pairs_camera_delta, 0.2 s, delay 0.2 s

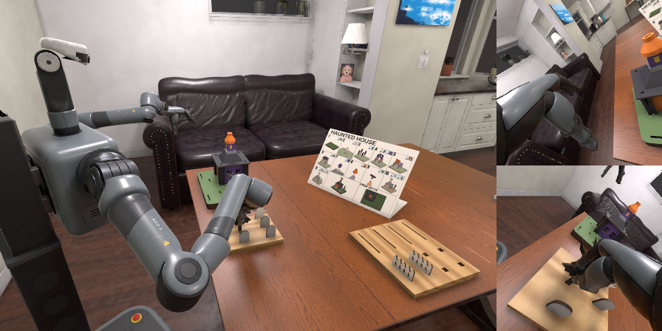R -32 202 996, -4 86 50, -38 -48 79, 0, tips 16 40 123, 24 55 125, 6 54 124, -13 40 60. L -323 -197 1384, 22 75 62, -64 60 -49, 96, tips 17 13 122, 29 -106 123, 6 -107 125, -18 -107 121. Base. Camera 673, 1 -91 -42

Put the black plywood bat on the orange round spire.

R: position x=-1 y=-80 z=-28 rotation rx=-0.4 ry=+6.1 rz=+2.6 thumb thumb_x=+5 thumb_y=+32 thumb_z=-18 index index_x=-2 index_y=-20 index_z=-9 middle middle_x=+0 middle_y=-17 middle_z=-10 ring ring_x=+0 ring_y=+1 ring_z=-3
